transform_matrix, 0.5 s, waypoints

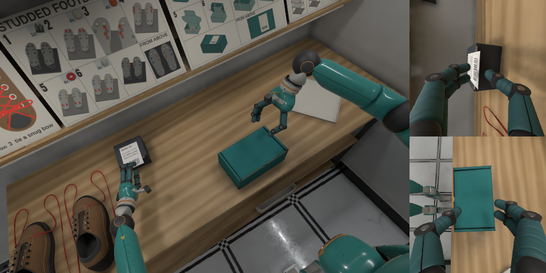R 562 -122 1005, 0 50 -87, 100 1 0, 59, tips 0 -39 145, 12 37 146, -12 38 147. L 744 350 881, 88 -38 -30, -31 3 -95, 26, tips 0 22 145, 12 -21 146, -12 -21 147. Base. Camera 263 229 1636, 50 -21 -84, -52 -85 -10
right matrix: -0.007 1.000 -0.004 0.562 0.868 0.008 0.497 -0.122 0.497 0.000 -0.868 1.005; gripper: 0.059; thumb: 0.000 -0.039 0.145; index: 0.012 0.037 0.146; middle: -0.012 0.038 0.147
left matrix: -0.370 -0.309 0.876 0.744 -0.924 0.027 -0.381 0.350 0.094 -0.951 -0.296 0.881; gripper: 0.026; thumb: 0.000 0.022 0.145; index: 0.012 -0.021 0.146; middle: -0.012 -0.021 0.147
base: 0.000 0.000 0.000

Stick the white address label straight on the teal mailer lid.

right matrix: -0.004 1.000 -0.003 0.562 0.866 0.005 0.500 -0.122 0.500 0.000 -0.866 1.005; gripper: 0.060; middle: -0.012 0.036 0.146
left matrix: -0.366 -0.309 0.878 0.760 -0.926 0.025 -0.377 0.344 0.094 -0.951 -0.295 0.881; gripper: 0.025; thumb: 0.000 0.021 0.145; index: 0.012 -0.020 0.146; middle: -0.012 -0.021 0.146
